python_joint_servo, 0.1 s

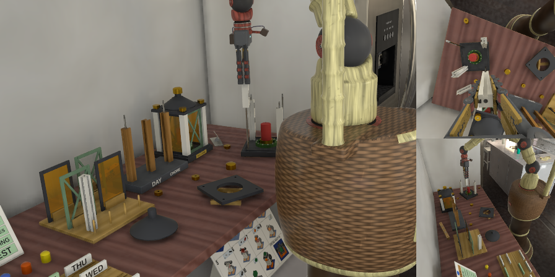R joints 35 30 23 74 0 53 -59, 589 -385 305, 0 0 -100, -41 91 0, 22. Torso joints 425. Base. Camera -476 1175 697, 60 -74 -31, -79 -61 -7
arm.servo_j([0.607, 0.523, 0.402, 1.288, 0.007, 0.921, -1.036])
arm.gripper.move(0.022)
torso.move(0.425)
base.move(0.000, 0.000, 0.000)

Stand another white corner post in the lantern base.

arm.servo_j([0.607, 0.528, 0.404, 1.287, 0.007, 0.915, -1.035])
arm.gripper.move(0.010)
